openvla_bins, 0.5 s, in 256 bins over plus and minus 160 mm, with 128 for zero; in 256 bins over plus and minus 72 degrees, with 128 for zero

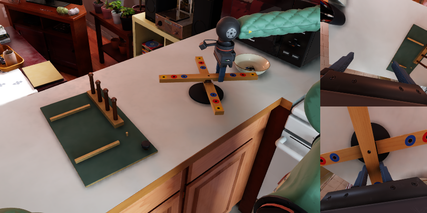R 247 -126 1211, -2 78 62, -9 -62 78, 33. L -527 -52 708, -2 78 62, 73 -41 55, 110. Camera 1655, 2 -78 -62

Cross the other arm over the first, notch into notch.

128 136 135 128 128 128 54 128 128 128 128 128 128 255
